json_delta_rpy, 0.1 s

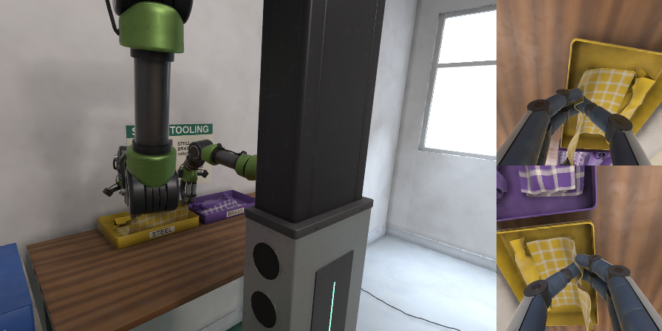R 569 -116 950, 5 10 -99, -100 1 -5, 0, tips 0 -4 145, 12 3 147, -12 4 148. L 561 89 950, 6 -17 -98, 100 7 5, 0, tips 0 3 146, 12 -4 147, -12 -3 147. Base. Camera -429 453 1344, 73 -66 -21, -66 -75 4

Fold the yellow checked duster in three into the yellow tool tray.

{"right": {"position": {"x": -0.3, "y": -0.1, "z": -7.0}}, "left": {"position": {"x": -0.3, "y": -0.2, "z": -6.4}}}
